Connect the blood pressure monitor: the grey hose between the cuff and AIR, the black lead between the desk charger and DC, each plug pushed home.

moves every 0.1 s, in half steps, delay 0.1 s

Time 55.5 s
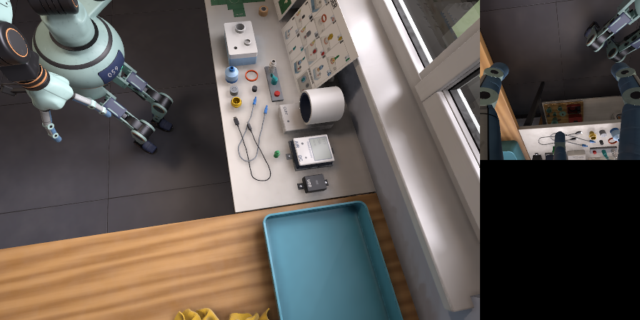C571 R386658337500600499545500589142t500418647i571541647m429541647e370559415

hold
B501499501
B505495505
B511490510
B517486515
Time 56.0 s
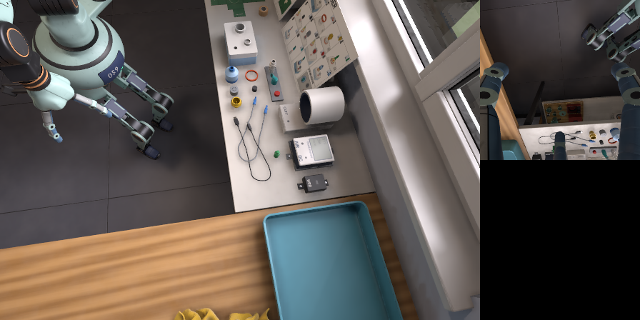C571 R387658336500600499545501590142t500418647i571541647m429541647e370559414

B522481520
B526477524
B530474528
B534471531
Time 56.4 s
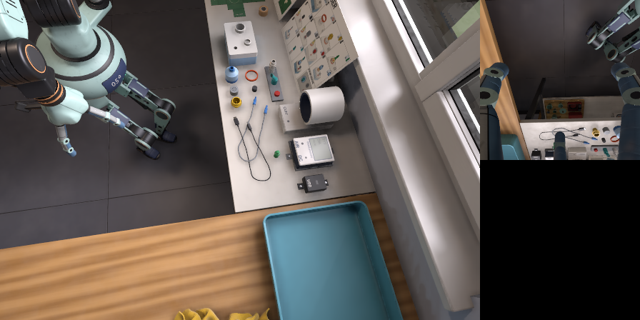C571 R399658326500600499539501592142t500418647i571541647m429541647e376559404

B537469534
B539467536
B541465538
B543464539
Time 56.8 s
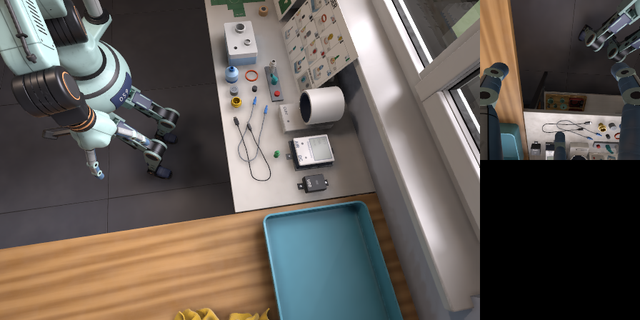C571 R419658311500600499529501596142t500418647i571541647m429541647e387559387

B542465538
B541466538
B541466537
B539467535
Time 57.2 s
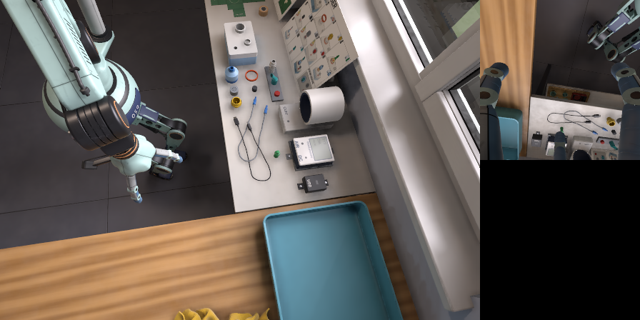C571 R443658297500600499517501598142t500418647i571541647m429541647e403559368

B535470533
B532473530
B528476526
B524479522
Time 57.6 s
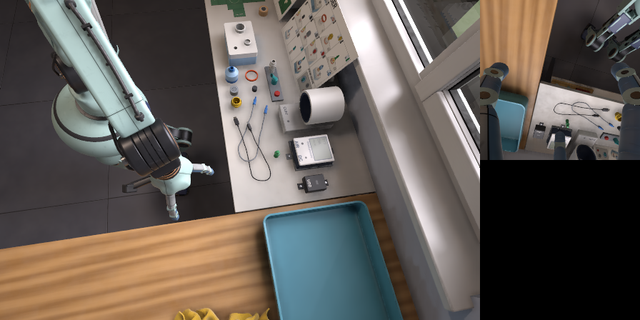C571 R464658287500600499508501600142t500418647i571541647m429541647e418559354

B520483518
B515487514
B509492509
hold
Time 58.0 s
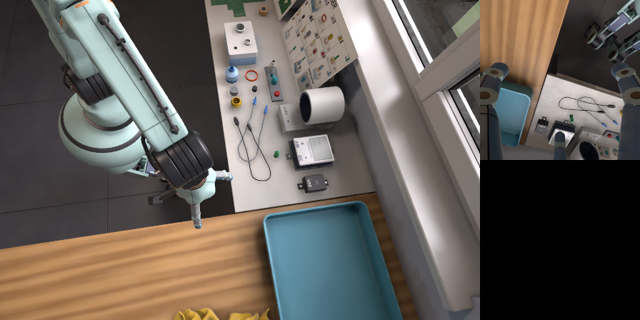C571 R476659283500600500502500600142t500418647i571541647m429541647e427559347

hold
hold
hold
hold
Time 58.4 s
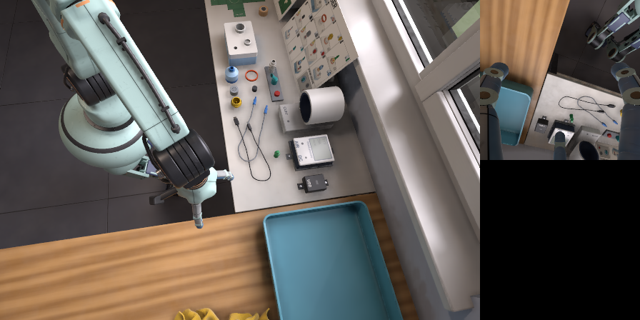C571 R476658283500600499502501600142t500418647i571541647m429541647e428559346

R504504505503506501500t500511500i491495500m509495500
R506508510504512500500t500512500i490494500m510494500
R514516518507522501500t500511499i491495499m509495499
R519522525510530502500t500507499i491495499m509495499
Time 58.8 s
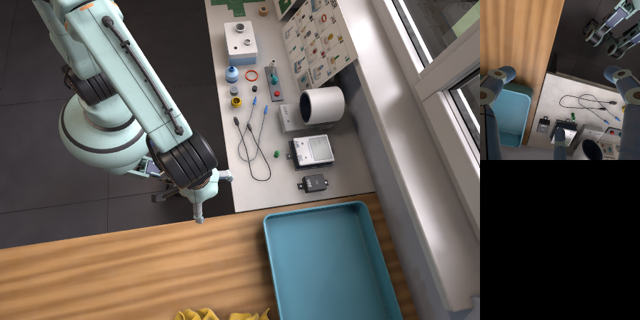C571 R477660285500600502509498600126t500429647i562536647m438536647e429560345

R522524527510534504500t500506500i490495500m510495500
R522524527511536506500t500505500i489494500m511494500
R522524527511536506500t500506500i489494500m511494500
R522526527511536506500t500507500i490494500m510494500
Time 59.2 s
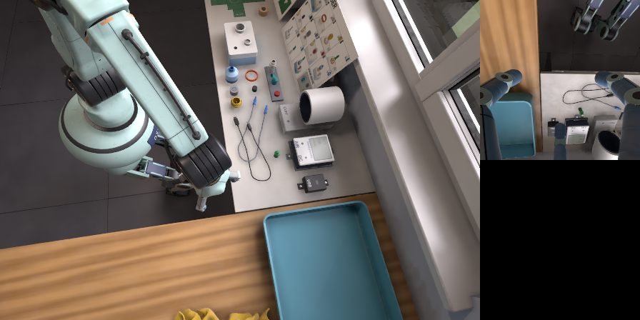C571 R482665291498599510535491593103t500437647i550529647m450529647e432561343

R522524527511534506500t500508500i490494500m510494500
R524524527512534508500t500508500i490494500m510494500
R524522527510534509500t500509500i490494500m510494500
R525524529510534509500t500509500i490494500m510494500
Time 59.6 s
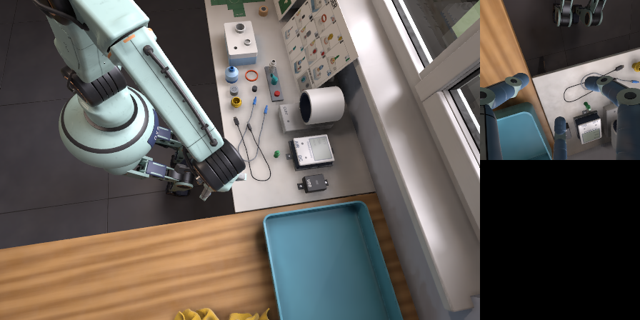C571 R487670297496598519559487580078t500446646i538522647m462522647e437564340

R522524527509534511500t500511500i490494500m510494500
R522524527509534511500t500512500i490494500m510494500
R524524527509534511500t500512500i490494500m510494500
R524524527510534513500t500512500i494497500m506497500
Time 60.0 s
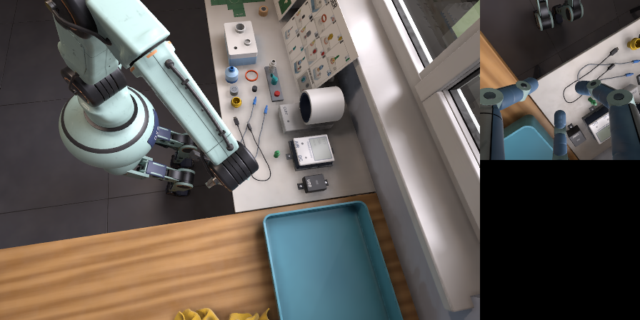C571 R492675304493596527578488561051t500460647i526515647m474515647e442567337

R524524527508534514500t500512500i495497500m505497500
R522522527508532514500t500512500i497498500m503498500
R521524528508532514500t500505498i490494496m510494496
R522524527506532515500t500504500i498499500m501499500
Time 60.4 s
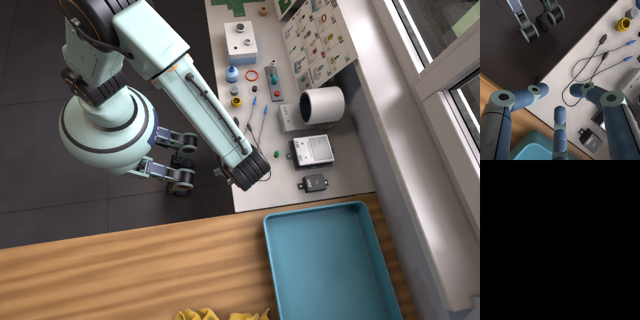C571 R497680310490593535592495539031t500475647i520512647m480512647e448571334

R524524527507532517500t500507498i492495497m508495497
R522524527507532517500t500514495i485491492m515491492
R521524528506532519500t500500501i503502501m497502501
R521524528506530519500
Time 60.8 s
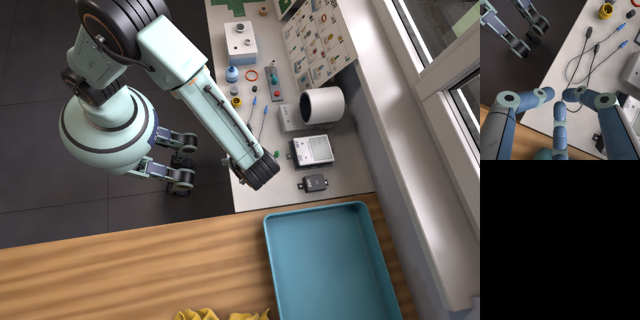C571 R502686317488590542599506515006t500485643i508504641m492504641e454576333

R522526527506530519500
R520524526504530520500i505503502
R518526527504530520500
R521526528504530520500
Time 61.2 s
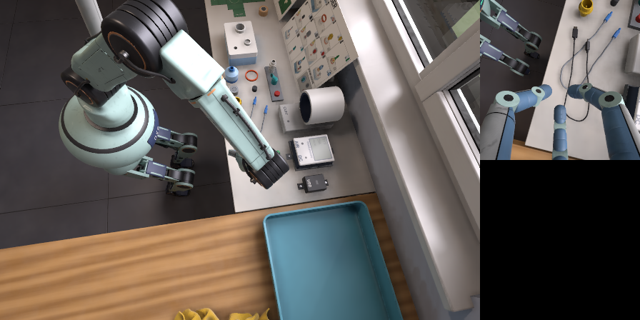C571 R506691323484586548597522493027t500478647i518511646m481511646e460581331

R521526528504530520500
R518524527505530522500
R516524528503528523500
R517526530503528523500
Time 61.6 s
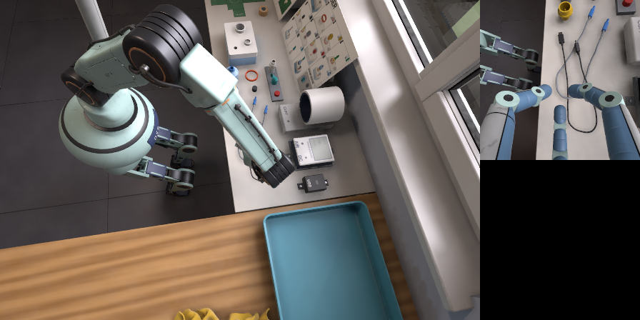C571 R510697330482582554588538472027t500478647i519511646m481511646e465587330

R517526530501528523500
R516528528502528525500
R516526528502526525500
R514526529501526523500
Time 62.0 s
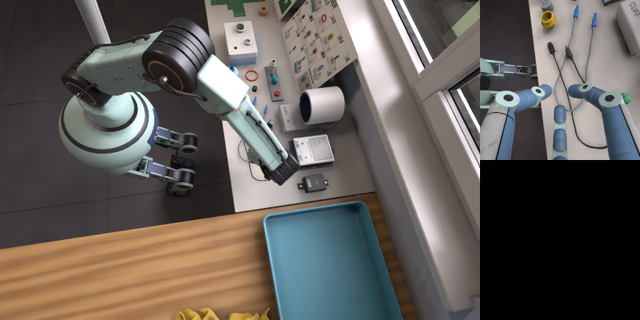C571 R514703336478578559571554455027t500478647i519511646m481511646e471594330

R512526529501526523500
R512526529502526525500
R512528529501526528500
R512528529500526526500
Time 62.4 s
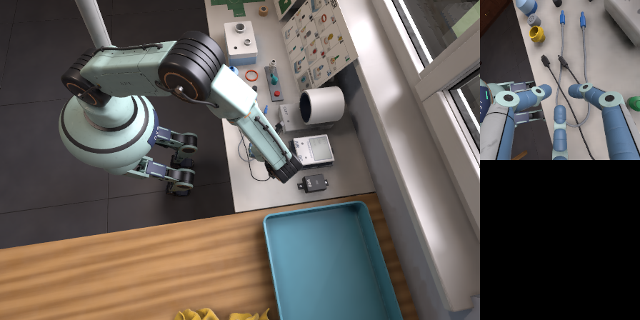C571 R516708343476573564550566444027t500478647i519511646m481511646e476600331

R509528531499524524500
R504530531499520524500
R499532533500512515500
R493534535500506506500
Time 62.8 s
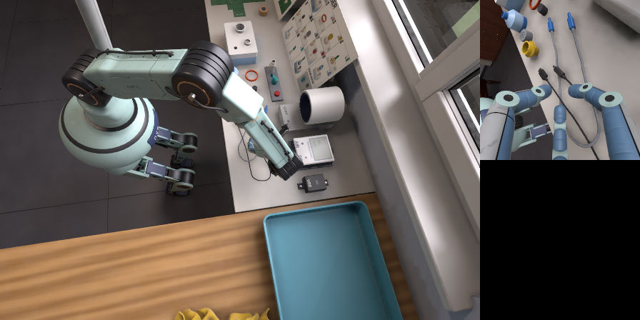C571 R518715350473569568527573437027t500478647i519511646m481511646e480607332

R492528527
R494518516500502500500
R497508508
R499502503
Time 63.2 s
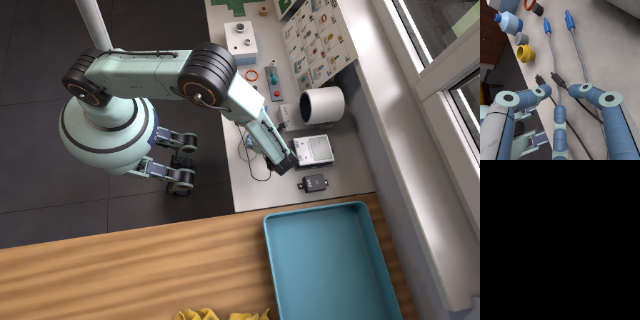C571 R516720355474568568524573436027t500478647i519511646m481511646e482610334

hold
R500500500
R498502501
R498508505
R500514511
R499520513497500499500
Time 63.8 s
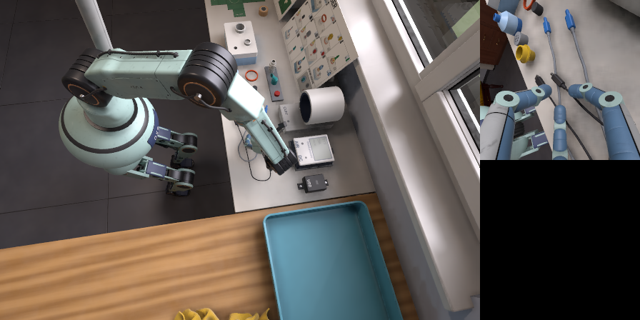C571 R516721356474568568525573436027t500478647i519511646m481511646e482610334

R497522514
R496522517
R497520519
R497510519
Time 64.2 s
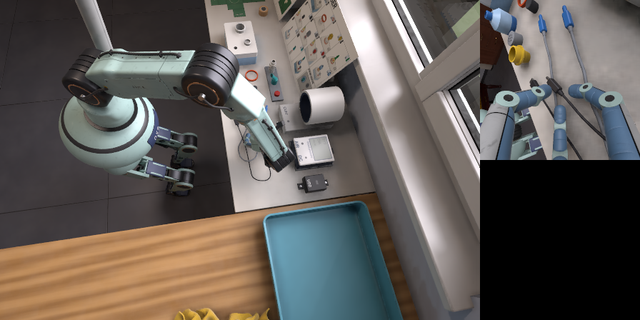C571 R515725359474569567525572436027t500478647i519511646m481511646e483612335

R494504518
R493502518
R494502516i502502501m499502501
R496502510i502503501
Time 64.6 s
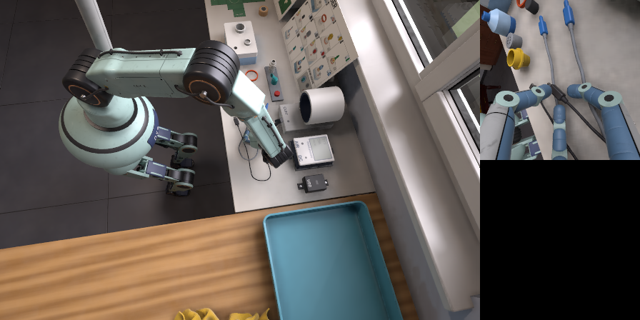C571 R514726363474569567525572435026t500478647i518509646m482510646e484612337

hold
Rm499503502
hold
Ri502504502m498503502
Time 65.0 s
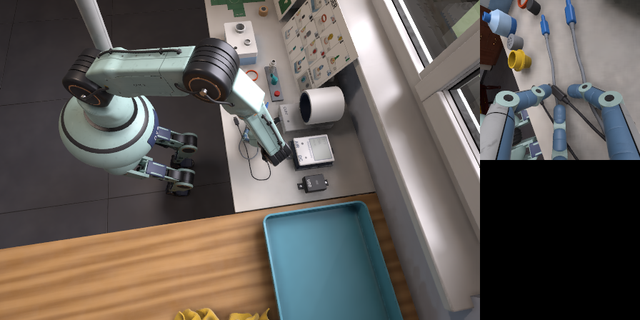C571 R514726364474569567525572435026t500478647i518510646m482510646e484611338

hold
hold
Rm498504501
Rm497504501
Ri503504501
